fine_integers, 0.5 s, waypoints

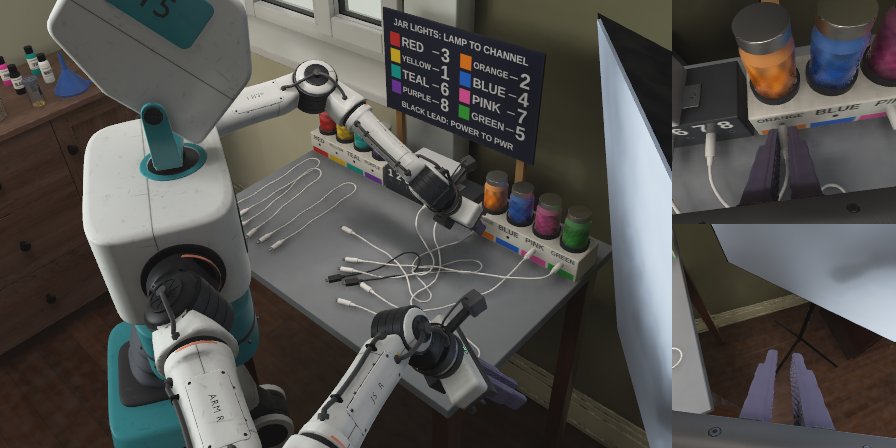R 470 -350 952, 65 0 -76, 0 -100 0, 17. L 655 162 825, 55 29 -78, 47 -88 0, 10. Base. Camera 120 -908 1801, 16 77 -62, 96 -27 -9
46992,-35031,95236,-29480,56,-10825,1670,65516,16222,82470,-27403,-6769,-9542,1029,0,0,0

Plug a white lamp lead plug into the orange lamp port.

47052,-34990,95215,-29487,51,-10815,1670,67161,17357,82939,-27092,-6758,-10048,43,-11,-3,0
